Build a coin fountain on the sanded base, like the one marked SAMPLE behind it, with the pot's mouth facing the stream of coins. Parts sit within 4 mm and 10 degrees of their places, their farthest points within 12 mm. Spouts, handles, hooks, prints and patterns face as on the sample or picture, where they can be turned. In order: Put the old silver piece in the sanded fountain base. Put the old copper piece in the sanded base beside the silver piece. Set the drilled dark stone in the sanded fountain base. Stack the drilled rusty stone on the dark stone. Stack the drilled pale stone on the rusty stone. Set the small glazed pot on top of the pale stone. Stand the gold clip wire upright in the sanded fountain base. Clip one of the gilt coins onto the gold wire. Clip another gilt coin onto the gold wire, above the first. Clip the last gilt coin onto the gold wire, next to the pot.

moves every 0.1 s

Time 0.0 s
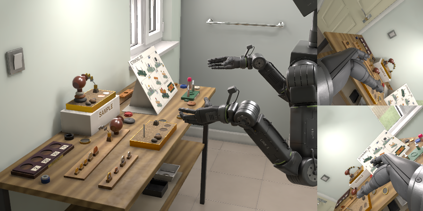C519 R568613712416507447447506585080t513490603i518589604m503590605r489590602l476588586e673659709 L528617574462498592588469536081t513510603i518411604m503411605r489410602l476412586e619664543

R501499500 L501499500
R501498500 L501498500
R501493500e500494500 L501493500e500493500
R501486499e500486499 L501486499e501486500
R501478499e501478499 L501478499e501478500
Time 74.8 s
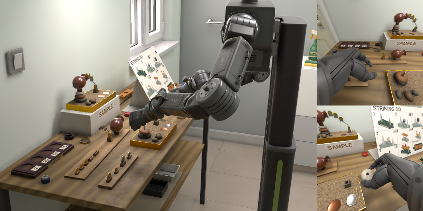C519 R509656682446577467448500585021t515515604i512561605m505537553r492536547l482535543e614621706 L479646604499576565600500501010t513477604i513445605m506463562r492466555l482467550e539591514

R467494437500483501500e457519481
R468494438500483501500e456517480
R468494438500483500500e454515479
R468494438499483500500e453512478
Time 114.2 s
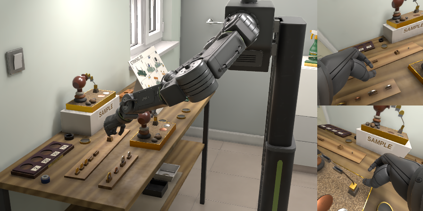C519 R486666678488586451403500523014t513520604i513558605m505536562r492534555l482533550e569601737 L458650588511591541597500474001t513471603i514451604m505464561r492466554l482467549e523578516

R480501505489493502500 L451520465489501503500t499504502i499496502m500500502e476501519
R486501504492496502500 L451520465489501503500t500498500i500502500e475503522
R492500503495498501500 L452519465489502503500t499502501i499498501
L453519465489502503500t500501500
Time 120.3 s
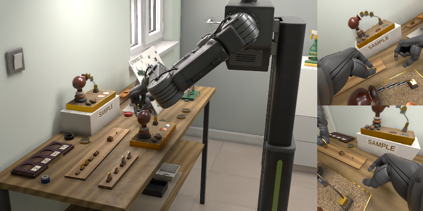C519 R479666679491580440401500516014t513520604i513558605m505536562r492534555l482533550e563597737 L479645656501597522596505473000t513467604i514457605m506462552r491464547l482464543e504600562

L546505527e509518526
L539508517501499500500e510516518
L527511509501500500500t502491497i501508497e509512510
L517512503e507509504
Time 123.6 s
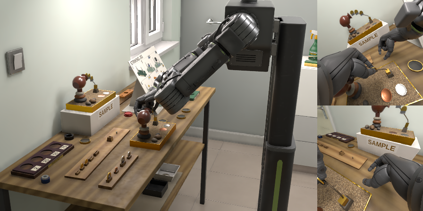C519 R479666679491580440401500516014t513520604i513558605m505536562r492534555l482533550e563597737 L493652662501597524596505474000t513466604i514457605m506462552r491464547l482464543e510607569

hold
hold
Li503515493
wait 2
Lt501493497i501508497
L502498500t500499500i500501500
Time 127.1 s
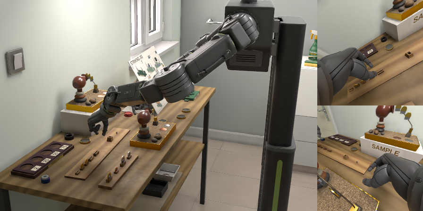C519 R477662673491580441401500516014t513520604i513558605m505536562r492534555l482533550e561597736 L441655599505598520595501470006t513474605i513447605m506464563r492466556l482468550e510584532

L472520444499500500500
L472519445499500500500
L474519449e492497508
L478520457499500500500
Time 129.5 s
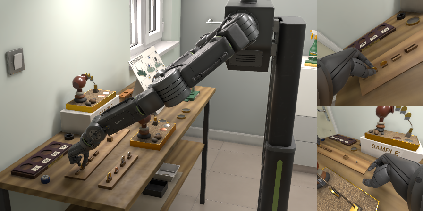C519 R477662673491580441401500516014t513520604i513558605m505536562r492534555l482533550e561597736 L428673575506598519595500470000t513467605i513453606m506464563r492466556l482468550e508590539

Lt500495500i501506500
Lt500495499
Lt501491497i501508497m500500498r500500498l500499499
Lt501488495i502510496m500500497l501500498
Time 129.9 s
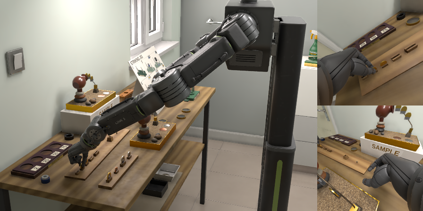C519 R477662673491580441401500516014t513520604i513558605m505536562r492534555l482533550e561597736 L428673575506598519595500470000t513465605i514455606m506464562r492466555l482467549e508590539

Lr500500497
Lt501488496i502512496m500500497l501500498
Lm500500497r500500498l501500498
Lr500500498l500500498
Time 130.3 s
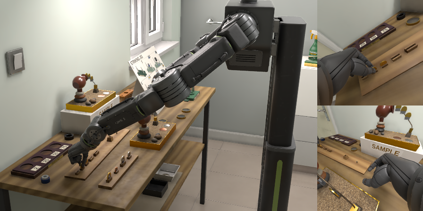C519 R477662673491580441401500516014t513520604i513558605m505536562r492534555l482533550e561597736 L428673575506598519595500470000t513465605i515455606m506463558r492466552l483467547e508590539

Lm500500497r500500498l500500498
hold
L501498500m500500497r500500498l500500498
L501496500
L501493499
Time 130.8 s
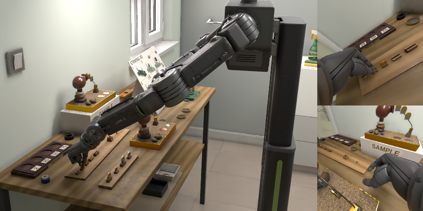C519 R477662673491580441401500516014t513520604i513558605m505536562r492534555l482533550e561597736 L428673575506598519596500470000t513465605i515455606m506463554r492466550l482467544e508590539

L501490498m500499499r500499498l500499499
L503483501
L508475509
L516471522
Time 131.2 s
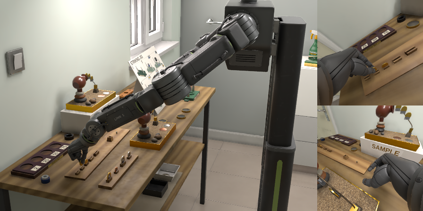C519 R477662673491580441401500516014t513520604i513558605m505536562r492534555l482533550e561597736 L429669575505598519595500470000t512465605i515455606m506463553r492465548l482466543e508587536

L525474538
L531479550501499500500
L534483556501499501500
L534484557
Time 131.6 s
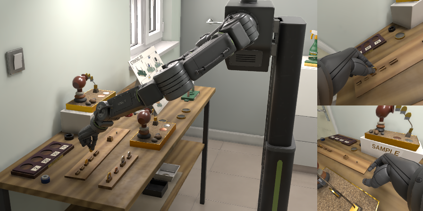C519 R478662673491580441401500516014t513520604i513558605m505536562r492534555l482533550e561597736 L437661589505598519596500471000t512465605i515455606m506463553r492465548l482466543e509583531

L533484557501499502500t503488496m500500499r500499499l500499499
L533484557
L533484557502499501500e496512514
L534485558
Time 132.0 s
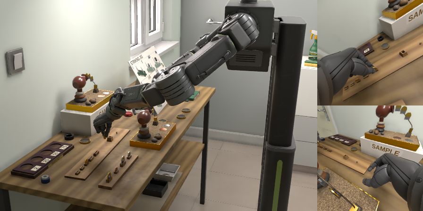C519 R477662673491580441401500516014t513520604i513558605m505536562r492534555l482533550e561597736 L448656607504598520596502472000t513465605i515455606m506463552r492465547l482465542e510587533

L533484558
L534485558501500501500
L534485557501499501500
L534485557e490515533
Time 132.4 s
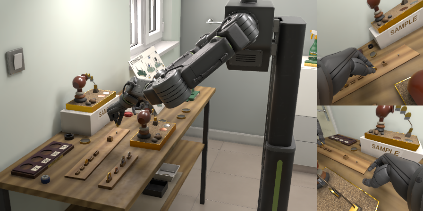C519 R477662674491580441401500516014t513520604i513558605m505536562r492534555l482533550e561597736 L459652626503598521596503472000t513465605i515455606m506463552r492464547l482465542e508592541

L534484557e490514536
L536484556501500501500e490513539
L538484554502500501500e493515540
L543486547e496515537
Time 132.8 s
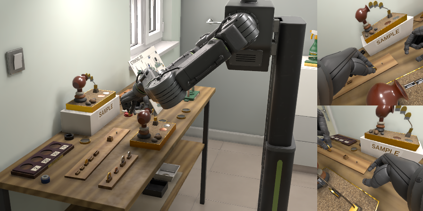C519 R477662674491580440401500516014t513520604i513558605m505536562r492534555l482533550e561597736 L471647644502598522596505473000t513465605i515455606m506463552r492464547l482465542e505597553

L548486539e500515532
L548489528501499500500e503514526
L544493519e505513519
L534500510
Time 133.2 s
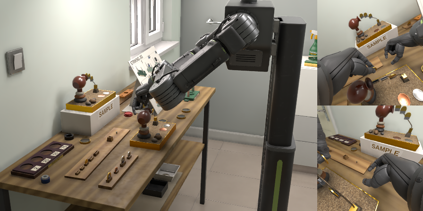C519 R478662674491580440401500516014t513520604i513558605m505536562r492534555l482533550e561597736 L486643655501597523596505474000t513465605i515455606m506463552r492464547l482465542e506602562

L522507504
L512509500
L505507499
hold
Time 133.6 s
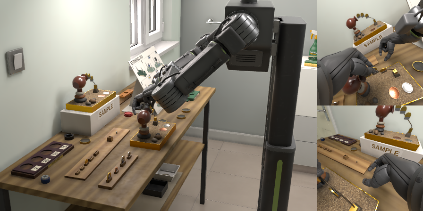C519 R478662674491580440401500516014t513520604i513558605m505536562r492534555l482533550e561597736 L491645656501597524596505474000t513465605i515455606m506463552r492464547l482465542e508604563

hold
Lt504488496i501511496r499499500
hold
L501499499500500501500
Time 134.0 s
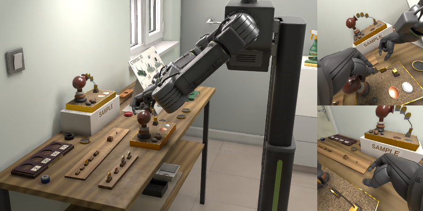C519 R478662674491580440401500516014t513520604i513558605m505536562r492534555l482533550e561597736 L491645656501597524596505474000t513465605i514455606m506463552r491464547l482465542e508604563

hold
hold
L500500498
hold
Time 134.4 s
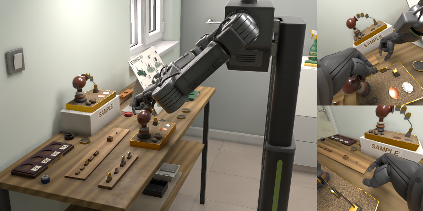C519 R478662674491580440401500516014t513520604i513558605m505536562r492534555l482533550e561597736 L491645656501597523596506474000t513465605i514455606m506463552r491464547l482465542e508604563

L499501498
L500502499
L500503499
L501503499
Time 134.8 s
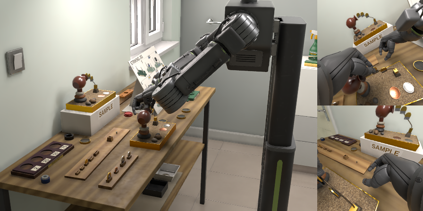C519 R478662674491580440401500516014t513520604i513558605m505536562r492534555l482533550e561597736 L491646656501597523596506474000t513465605i514455606m506463552r491464547l482465542e508604563

L501503499
hold
hold
Lt502488495
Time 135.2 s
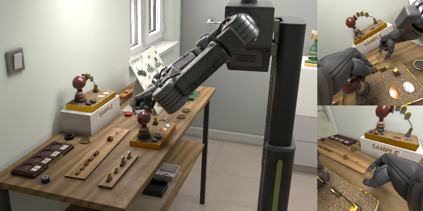C519 R478662674491580440401500516014t513520604i513558605m505536562r492534555l482533550e561597736 L491647656501597523596506474000t513465605i514455606m506463552r491464547l482465542e508605563

hold
hold
L501500499
hold
L501501498
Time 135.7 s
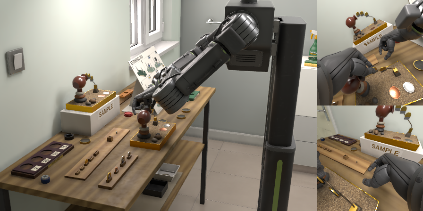C519 R478662674491580440401500516014t513520604i513558605m505536562r492534555l482533550e561597736 L491647656501597523596506474000t513465605i514455606m506463552r491464547l482465542e508605563

L501501498
hold
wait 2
L501501499t503486495i502513495
L501502500t503482493i503517493
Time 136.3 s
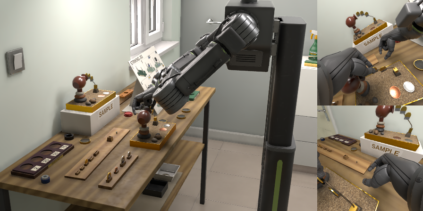C519 R478662674491580440401500516014t513520604i513558605m505536562r492534555l482533550e561597736 L491647655501597523596506474000t513465605i514455606m506463552r491464547l482465542e508605562

Li503517492
L502502500t503481492
Li503518492
L501501500
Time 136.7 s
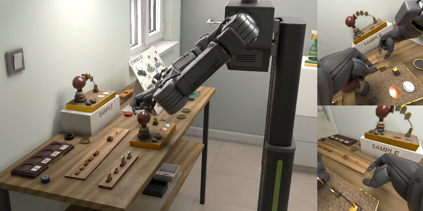C519 R478662674491580440401500516014t513520604i513558605m505536562r492534555l482533550e561597736 L491648656501597523596506474000t513464605i515455606m506463552r491464547l482465542e509605562

hold
hold
hold
L502498501
